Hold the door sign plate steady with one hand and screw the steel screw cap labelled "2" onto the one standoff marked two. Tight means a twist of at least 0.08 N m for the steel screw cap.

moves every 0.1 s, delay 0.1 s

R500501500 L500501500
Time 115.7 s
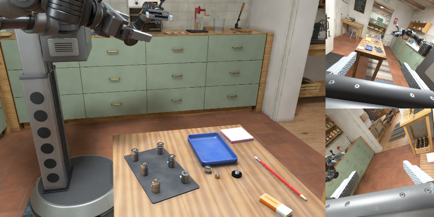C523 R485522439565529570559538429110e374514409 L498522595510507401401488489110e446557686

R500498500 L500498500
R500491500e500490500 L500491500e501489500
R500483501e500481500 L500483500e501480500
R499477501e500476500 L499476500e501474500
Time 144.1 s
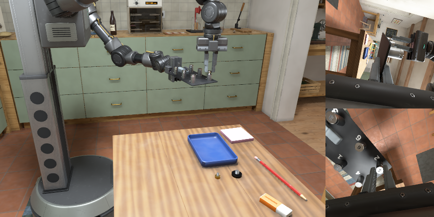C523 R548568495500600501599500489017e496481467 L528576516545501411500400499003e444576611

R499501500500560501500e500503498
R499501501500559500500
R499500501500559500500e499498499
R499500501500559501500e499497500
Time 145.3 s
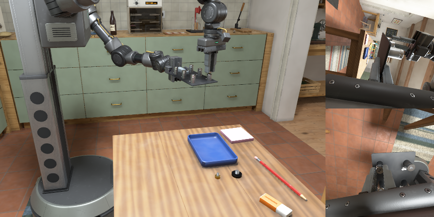C523 R549568495500600501414501449018e497484466 L528576516545501411500400499003e444576611

R499500501500559501500
R499500501500558501500e500498501
R499501500500559501500e500498501
R499501500500559501500e499496500
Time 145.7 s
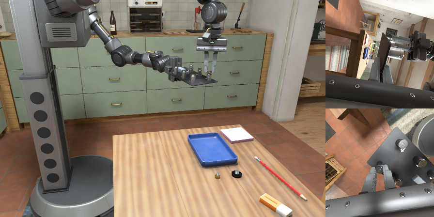C523 R548568495500600501404499529018e497484466 L528576516545501411500400499003e444576611

R499500501500559501500
R499500501500558501500e500498501
R499501500500558501500e499495501
R499500500500559501500
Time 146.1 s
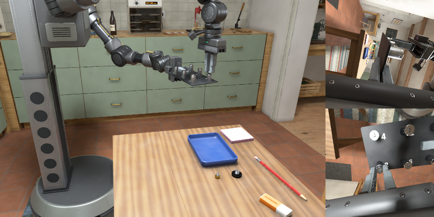C523 R549568495500600501456499590018e497484466 L528576516545501411500400499003e444576611

R499500501500560501500e500503498
R499501501500556501514
R499501500500537500511
R499501500500516500500
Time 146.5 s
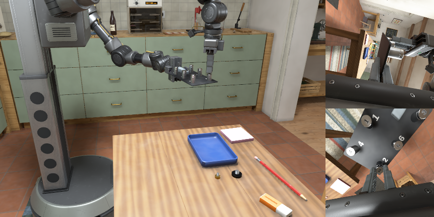C523 R548568495500600501536499593020e497485466 L528576516545501411500400499003e444576611

R499500500
hold
hold
R499500500500500500500
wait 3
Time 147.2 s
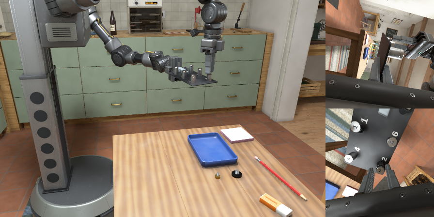C523 R548568495500600501549499587029e497486465 L528576516545501411500400499003e444576611

R500501501500477499500
R500501501500454499500
R499500500500443499500e498487503
R499500500500441499500
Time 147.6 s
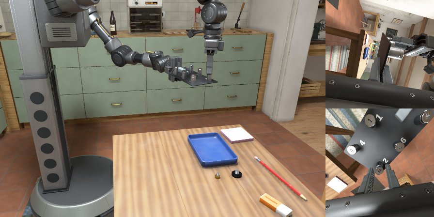C523 R549568495500600501511499599029e497485465 L528576516545501411500400499003e444576611

R499500501500441499500
R499500501500441499500e499487506
R500500500500441499500e499490504
R499500500500442499500
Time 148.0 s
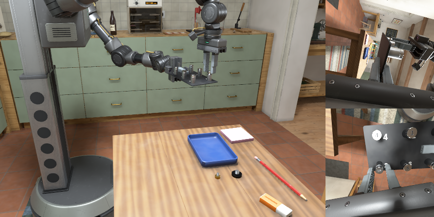C523 R548568495500600501433499575029e496480467 L528576516545501411500400499003e444576611

R499501500500441499500e500499500
R499501500500441499500e500501499
R500500500500442499500
R500500501500441499500e499499499
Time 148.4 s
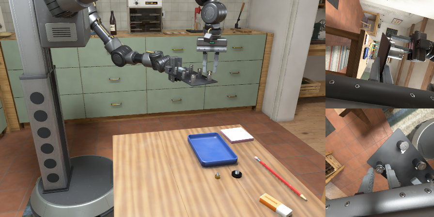C523 R548568495500600502400500501029e496479467 L528576516545501411500400499003e444576611

R499500501500442499500
R499501500500442499500e500500500
R499500500500441499500e500500500
R499500500500442499500
